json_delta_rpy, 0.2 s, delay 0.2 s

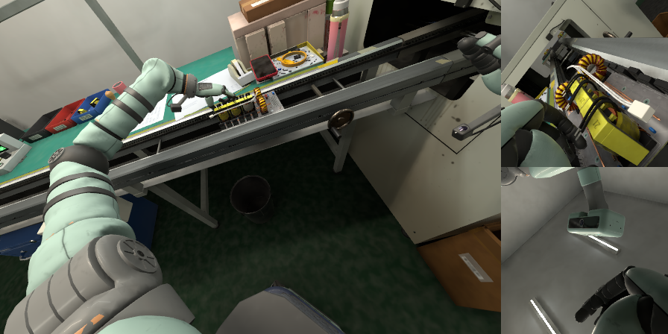R 606 -6 959, 11 88 47, -84 -17 52, 9, tips 13 24 104, 13 55 105, 6 36 62. L 589 462 788, 17 -10 -98, -69 70 -19, 11, tips 15 -23 90, 15 -56 92, 5 -37 63. Camera 289 56 1102, 35 50 -79, 55 -79 -27

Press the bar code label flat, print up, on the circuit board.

{"left": {"position": {"x": 2.5, "y": 1.1, "z": -1.7}}}
